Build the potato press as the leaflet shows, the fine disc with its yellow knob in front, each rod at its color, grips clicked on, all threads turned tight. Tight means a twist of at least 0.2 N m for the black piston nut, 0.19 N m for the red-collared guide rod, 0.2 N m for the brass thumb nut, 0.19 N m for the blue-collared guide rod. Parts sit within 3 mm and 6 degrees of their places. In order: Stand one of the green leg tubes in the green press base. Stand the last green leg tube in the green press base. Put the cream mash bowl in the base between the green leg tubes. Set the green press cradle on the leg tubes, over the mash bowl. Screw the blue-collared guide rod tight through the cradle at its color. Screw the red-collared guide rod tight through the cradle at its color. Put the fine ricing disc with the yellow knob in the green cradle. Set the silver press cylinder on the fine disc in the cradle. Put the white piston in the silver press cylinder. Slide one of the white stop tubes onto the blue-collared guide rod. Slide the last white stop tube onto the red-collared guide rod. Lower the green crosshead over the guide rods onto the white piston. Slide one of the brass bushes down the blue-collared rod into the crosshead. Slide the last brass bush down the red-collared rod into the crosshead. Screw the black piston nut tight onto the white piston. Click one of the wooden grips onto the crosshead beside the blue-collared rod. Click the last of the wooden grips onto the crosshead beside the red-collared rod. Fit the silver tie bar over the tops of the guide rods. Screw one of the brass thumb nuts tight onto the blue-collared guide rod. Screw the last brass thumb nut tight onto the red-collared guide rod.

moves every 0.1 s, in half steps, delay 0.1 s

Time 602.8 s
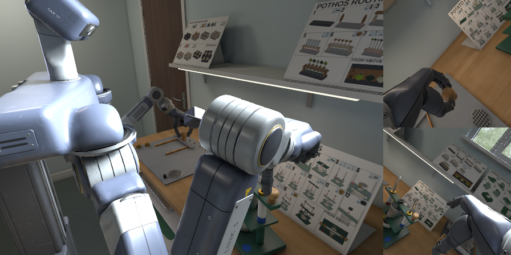C521 R539557346523590537562457565096t515488623i524605624m507606626r490540566l479539560e491594294 L487610512500600498403499476027t515474624i523432625m506432625r490457556l478458551e404607497

L563470424e561478526
L560470421500496500500
L558470420500494500500
L558472418498494499500
L557476416499494497500
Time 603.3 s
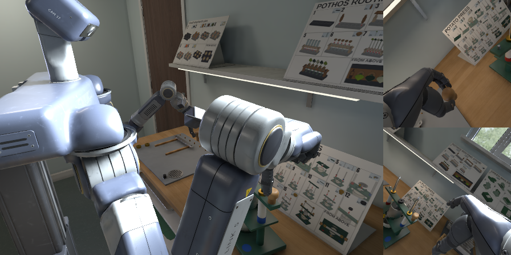C521 R539557346523590537562457565096t515488623i524605624m507606626r490540566l479539560e491594293 L504601490500600498404500472027t515474624i523432625m506432625r490457556l478458551e424600503

L553478414501494498500e585468498
L550482413500494500500e587464493
L548484412498496499500e586468482
L545490414498498499500e580474474
L541494419
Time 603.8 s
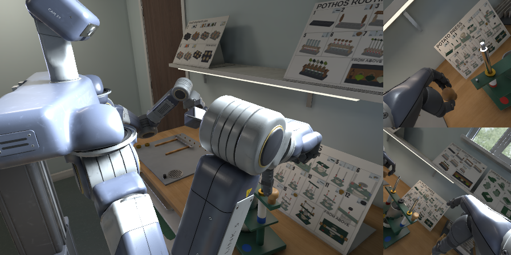C521 R539557346523590537562457565096t515488623i524605624m507606626r490540566l479539560e491594294 L519596466501600497406500467027t515474624i523432625m506432625r490457556l478458551e448591499

L529498436501498498500
L517504455
L508512475
L501518490
L498512499
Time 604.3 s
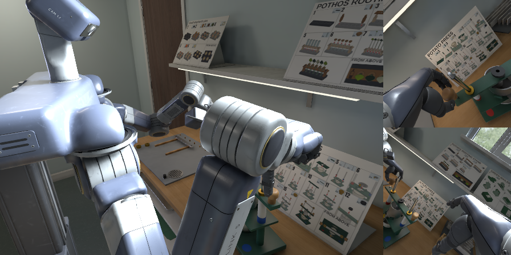C521 R539557346523590537562457565096t515488623i524605624m507606626r490540566l479539560e491594293 L526598452501600497406500466027t515474624i523432625m506432625r490457556l478458551e456591493

hold
hold
hold
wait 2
L495500503
L494500504
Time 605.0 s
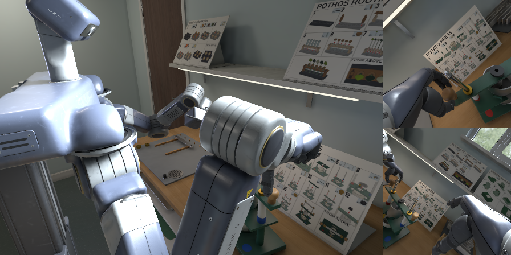C521 R539557346523590537562457565096t515488623i524605624m507606626r490540566l479539560e491594293 L526599452501600497406500466027t515474624i523432625m506432625r490457556l478458551e456591493

hold
hold
hold
L498504499499500502500
L500508500
L499510502
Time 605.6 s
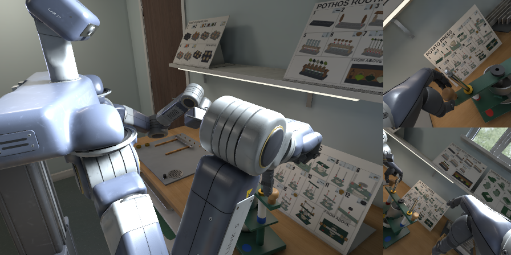C521 R539557346523590537562457565096t515488623i524605624m507606626r490540566l479539560e491594294 L526600453501600497406500466027t515474624i523432625m506432625r490457556l478458551e456591493

L497508501
L497506501
L497504501
L497508501
L496510501
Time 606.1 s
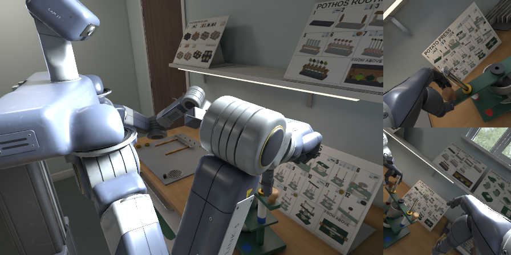C521 R539557346523590537562457565096t515488623i524605624m507606626r490540566l479539560e491594294 L526602453501600497406500466027t515474624i523432625m506432625r490457556l478458551e454593493

L496510501
L497508501
L497504501
hold
hold
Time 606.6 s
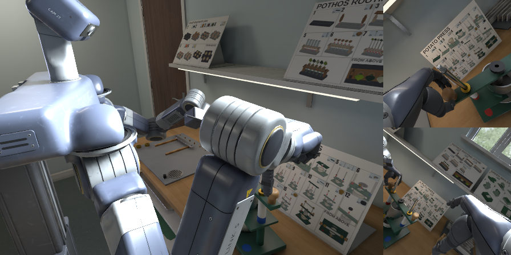C521 R539557346523590537562457565096t515488623i524605624m507606626r490540566l479539560e491594294 L526605452501600497406500466027t515474624i523432625m506432625r490457556l478458551e454594493

Lt500494499i500503499m500503499
Lt500501500i500501500m500501500
Lt500501500i500498500m500498500
Lt500502500i500497500m500497500
hold
hold
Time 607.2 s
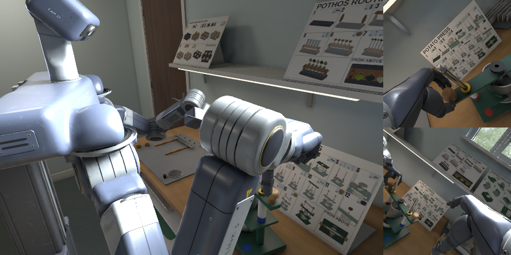C521 R539557346523590537562457565096t515488623i524605624m507606626r490540566l479539560e491594294 L526605452501600497406499466032t515476624i524429625m506429625r490457556l478458551e454594493

L497494501t500501500r500501502l500501501
L497486501t500502500m500499500r500504504l501502505
L496484501t500492500i500507500m500508500r500503510l501502509e506486506
Lt500490500i500511500m500511500
Lt500498500i500501500m500501500
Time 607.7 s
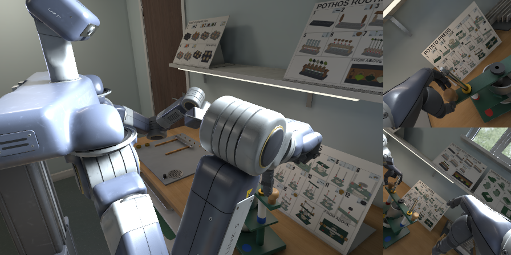C521 R539557346523590537562457565096t515488623i524605624m507606626r490540566l479539560e491594293 L526603452501600497406500466031t515476624i524430625m506430625r490460561l479461555e454593493

Lt501486496i499504498m500504497r500499500l500500499
L497500501t503473490i498509496m500510494r500500497l500500497
Lt503469487i498515495m499515493
L497500501t503471488m499515494r500500497l501499497
L497504501t503471488i498516495m500517493r500500497
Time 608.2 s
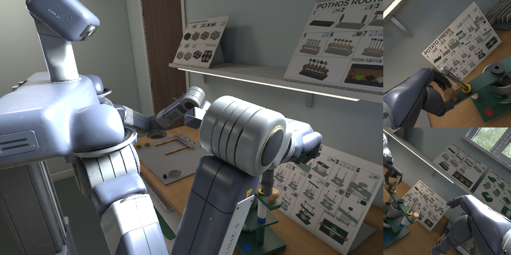C521 R539557346523590537562457565096t515488623i524605624m507606626r490540566l479539560e491594293 L526602452500600497406499466023t516471623i524432625m506432625r490460563l479461557e455592494

L497506501t503471489l501499498
L497510501r500500497l500500498
L497514501
L496518501r500499497l500500498
L496522501
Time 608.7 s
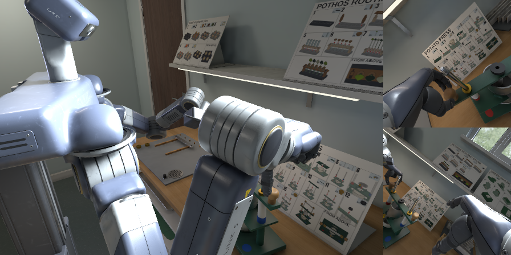C521 R539557346523590537562457565096t515488623i524605624m507606626r490540566l479539560e491594294 L526603453502600497406501466024t516471624i524433625m507432625r490460559l479460553e454593494

L498524499
L498524499t503470488i497515496m499516495r500499499l500499499
hold
L496522499499500504500
Lm499516494r499499499l500499499
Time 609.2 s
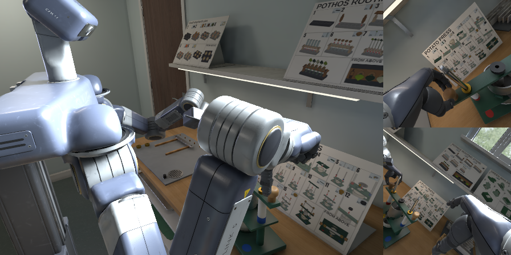C521 R539557346523590537562457565096t515488623i524605624m507606626r490540566l479539560e491594294 L526603453502600497406501466023t515471623i524433625m506432625r490458557l478458551e453594493

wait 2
L497518501t503474490i498513496m500514495r500499499
L497514501t503478492i499511497m501512496
L498508499t503480493i499510497m501511496
L497504501t503481494i499509498m500510497
L497500501t502482495m500509497
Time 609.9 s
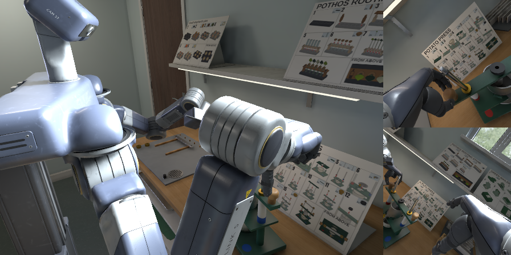C521 R539557346523590537562457565096t515488623i524605624m507606626r490540566l479539560e491594294 L527603452501600497406500466024t515472623i524433625m506432625r490457556l478458551e454593493

L496496501t501483495i498508498
L496492501
L496490501i498507498m500508497
Lt502484496m500508498
hold
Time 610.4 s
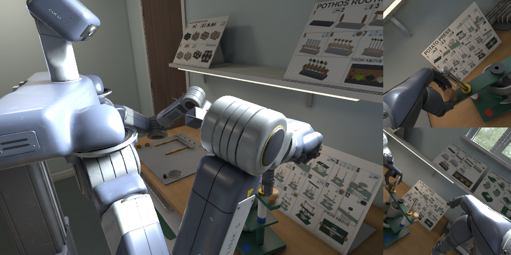C521 R539557346523590537562457565096t515488623i524605624m507606626r490540566l479539560e491594293 L527602452500600497406499466025t515472624i524433625m506432625r490457556l478458551e455592493

L497496503
Li499507498
Lt501484495
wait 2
L496498501
L496500501
L496502501
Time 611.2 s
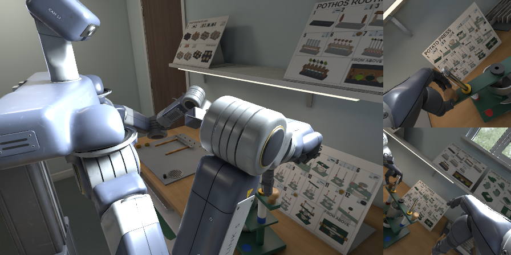C521 R539557346523590537562457565096t515488623i524605624m507606626r490540566l479539560e491594293 L526602452501600497406499466025t515472624i524432625m506432625r490457556l478458551e455592493

L496502501t501488497i499505499m500506498
Lt500496499i500502499m500502499
L497500501t500501500i500499500m500499500
Lt500502500i500498500m500498500
Lt500503500i500496500m500497500
Lt500504500i500496500m500496500
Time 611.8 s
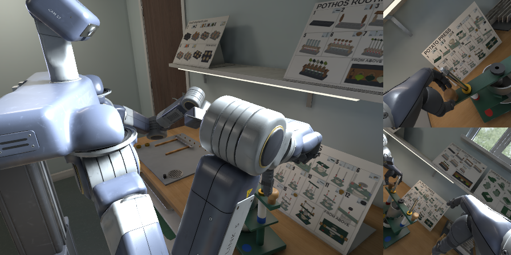C521 R539557346523590537562457565096t515488623i524605624m507606626r490540566l479539560e491594293 L526603452501600497406500466029t515474624i524431625m506430625r490457556l478458551e454593493

Lt500507500i500495500m500495500r500502504l500502503
Lm500496500r500501503l500501503
Lr500502507l501502505
Lt500502500i500499500r500501504l500501502
L495498503l500500502
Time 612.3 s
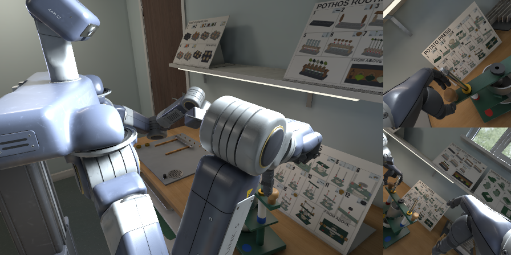C521 R539557346523590537562457565096t515488623i524605624m507606626r490540566l479539560e491594293 L526603452501600497406499466041t515481624i524425625m506425625r490459561l478460555e455593493

L493492508r500500502l501501503
L492490518r500500502
L483494539500498500500r500500502l501501503
L474502559500496500500r500500502e456508526
L464512577500496500500r500500502e438516528
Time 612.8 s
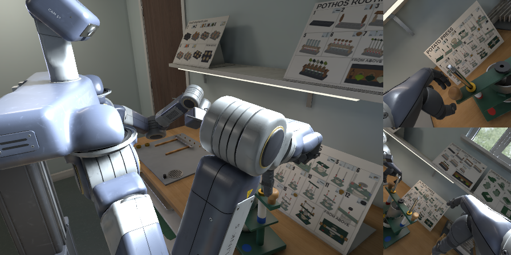C521 R539557346523590537562457565096t515488623i524605624m507606626r490540566l479539560e491594294 L524601459501600497406499465042t515482624i524425625m506424625r490460565l479461559e449594497

L457520587500494500500e425524524
L452524588500494500500
L450526587502494501500
L449526584502492501500
L448528582502490501500e423526498
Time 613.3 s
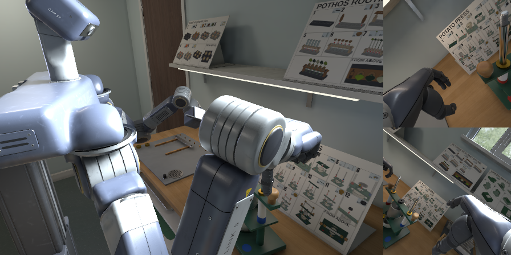C521 R539557346523590537562457565096t515488623i524605624m507606626r490540566l479539560e491594294 L512608482500600497408499460042t515482624i524425625m506424625r490460566l479461559e427602500

L446528581502490501500e425524492
L442528580500492500500e427524485
L441528577500490500500e431524479
L439530577502488501500e439522476
L439530577502488501500e444520473
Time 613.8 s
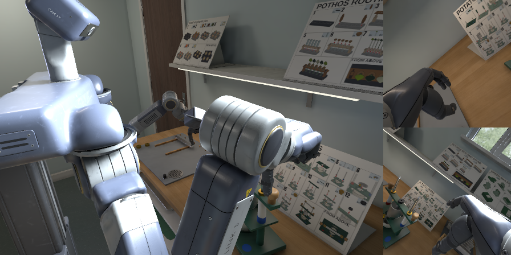C521 R539557346523590537562457565096t515488623i524605624m507606626r490540566l479539560e491594294 L497616505501600498413500451042t515482624i524425625m506424625r490460566l479461559e407608495

L438528574500488500500e448518472
L436528572500488500500e455514471
L434528573502488501500e459512472
L432528572502488501500e464510474
L433528571502486501500e468508475
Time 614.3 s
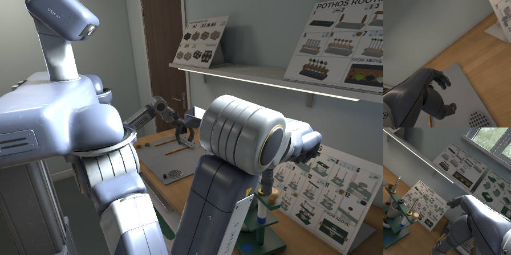C521 R539557346523590537562457565096t515488623i524605624m507606626r490540566l479539560e491594294 L482623524501600498418500442042t515482624i524425625m506424625r490460566l479461559e396612489

L433528569500486500500e473506479
L431528570500488500500e477504482
L429528569502488501500e479502487
L430526567502488501500e480498491
L431526570502488501500e482494498
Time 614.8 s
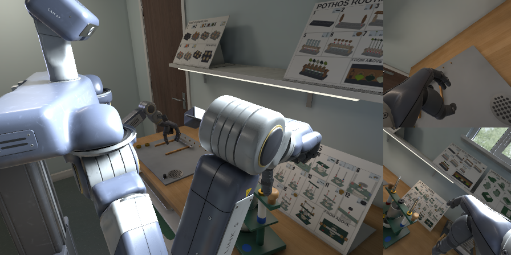C521 R539557346523590537562457565096t515488623i524605624m507606626r490540566l479539560e491594294 L461632545501600499427500432042t515482624i524425625m506424625r490460566l479461559e387613483

L431526570500490500500
L433526571500492500500
L435526569502492501500
L443522564502494501500
L453518552500496500500
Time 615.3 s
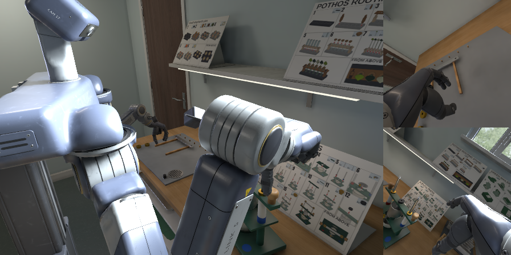C521 R539557346523590537562457565096t515488623i524605624m507606626r490540566l479539560e491594294 L443640565500600499433500426042t515482624i524425625m506424625r490460566l479461559e385610485

L469512536e493484515
L480508521502498501500
L489502509
hold
L498498499
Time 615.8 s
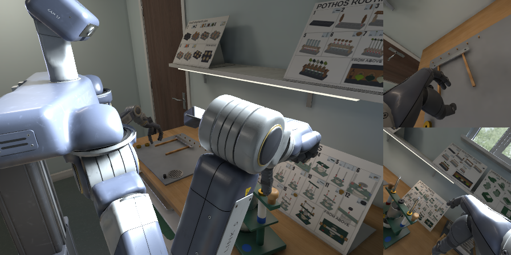C521 R539557346523590537562457565096t515488623i524605624m507606626r490540566l479539560e491594294 L437643572500600499434499425042t515482624i524425625m506424625r490460566l479461559e384608488

hold
B500500499
B498505491
B496514476
B493524459
B491531446
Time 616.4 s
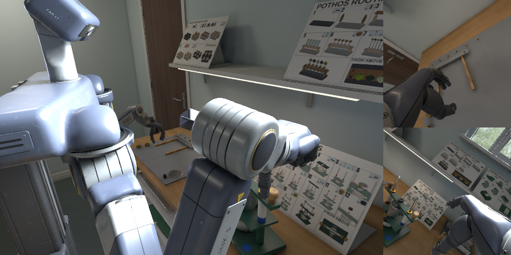C521 R535558342525590536566457562096t515488623i524605624m507606626r490540566l479539560e480594293 L444642574500600500430500428042t515482624i524425625m506424625r490460566l479461559e387608494

B490536439
B490537436
B491536438
B492531445
B493525457
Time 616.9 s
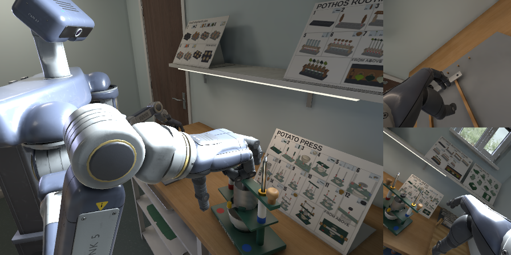C521 R510557335532590529577457547096t515488623i524605624m507606626r490540566l479539560e451594296 L471643580500600499417500445042t515482624i524425625m506424625r490460566l479461559e398608511

B495516472
B498506488
hold
hold
hold
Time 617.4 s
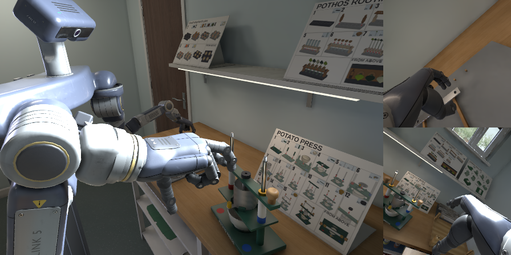C521 R501557332535590526581457540096t515488623i524605624m507606626r490540566l479539560e438594299 L484642579500600499412500453042t515482624i524425625m506424625r490460566l479461559e405608518

hold
hold
hold
hold
hold
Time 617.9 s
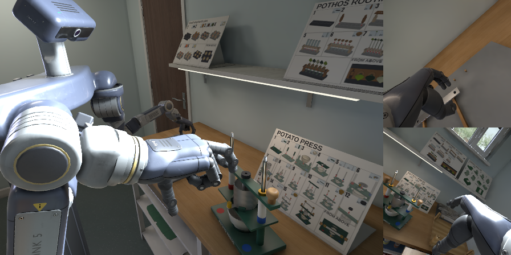C521 R501557332535590526581457540096t515488623i524605624m507606626r490540566l479539560e438594299 L484643580500600499412500453042t515482624i524425625m506424625r490460566l479461559e405608518

L496500505
L492504516500498500500t500499500m500501500
L487508534500496500500t501495499i499502500m500503499r500500499
L481512551500494500500t500497500i500502500m500503500r499500500
L477516564501492498500t500497500i500501500r500500499
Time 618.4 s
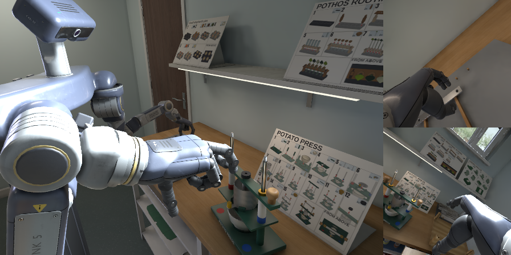C521 R501557332535590527581457540096t515488623i524605624m507606626r490540566l479539560e438594299 L482644585500600499413499451038t515479624i524426625m506426625r490460566l479461559e406606520

L474520572503492499500t500493499i500503499m500504499r500500498l500499498
L476518566502492501500t500499500i500501500m500501500r501500500l500499500
L480514554502494501500t500494499i500504500m500504499r500500499l500500499
L486508537t500501501i500499501m500500501r500500501l500501501
L489504522503498499500t500494499i500502500m500503499r500500499l500500499
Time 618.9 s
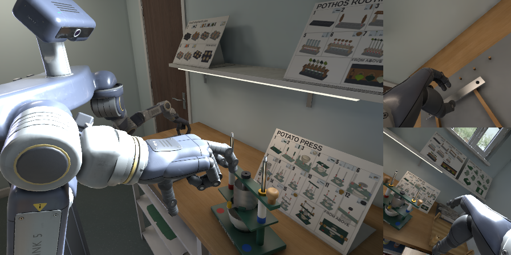C521 R501557332535590526581457540096t515488623i524605624m507606626r490540566l479539560e438594299 L477649602500600500416500445029t515474623i524429625m506430625r490460565l479461558e411600526

L492500510t500504501i500500501m500498501r500500501l500500501
Lr500500501
L499498497500500500500i500499500
hold
L498500499
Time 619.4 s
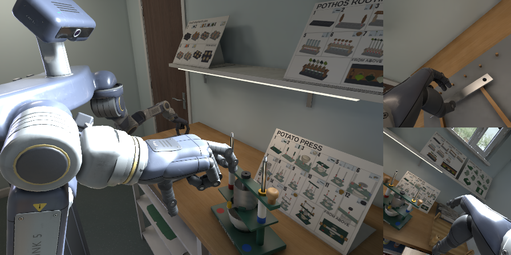C521 R501557332535590526581457540096t515488623i524605624m507606626r490540566l479539560e438594299 L476649604500600500417500445033t515477624i524429625m506429626r490460566l478461559e412599527

L498510499
L499520497
L499534496
L499540497e507502498
L498534499e506500500
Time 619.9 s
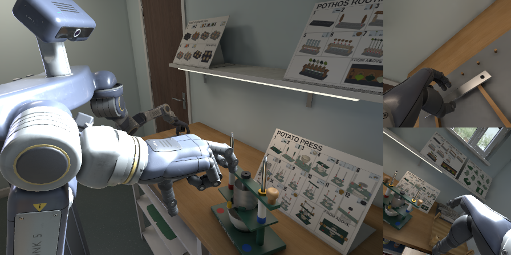C521 R501557332535590526581457540096t515488623i524605624m507606626r490540566l479539560e438594299 L476657604500600500417500445034t515477624i524428625m506429626r490460566l478461559e413600526

L498522499
hold
L498500499
Lt500495500i500504500m500505500
Lt500488500i500512500m500512500
